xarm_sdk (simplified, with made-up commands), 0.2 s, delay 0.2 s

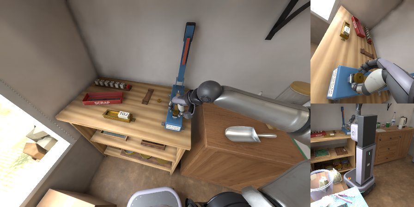R 430 -146 899, -2 0 -100, 85 53 -2, 33, tips 13 17 104, 20 62 105, 5 62 105, -8 34 55. Base. Head -7 46. Camera 130 -12 1282, 69 -8 -72, -12 -99 0
arm.set_servo_cartesian([430.3, -146.4, 898.6, -179.0, -0.6, 122.1])
arm.set_gripper_position(343)
arm.move_thumb(12.6, 16.7, 104.2)
arm.move_index(20.3, 61.8, 105.3)
arm.move_middle(5.4, 61.9, 105.3)
arm.move_ring(-8.2, 33.8, 55.3)
base.move(0.0, 0.0, 0.0)
head.move(-7.0, 45.8)

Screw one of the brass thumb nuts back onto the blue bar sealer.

arm.set_servo_cartesian([431.7, -147.1, 898.9, -180.1, -0.3, 156.8])
arm.set_gripper_position(219)
arm.move_thumb(12.6, 22.8, 104.2)
arm.move_index(20.3, 55.1, 105.3)
arm.move_middle(5.4, 55.2, 105.3)
arm.move_ring(-8.2, 34.0, 54.9)
base.move(-0.1, 0.0, 0.0)
head.move(-7.1, 45.8)
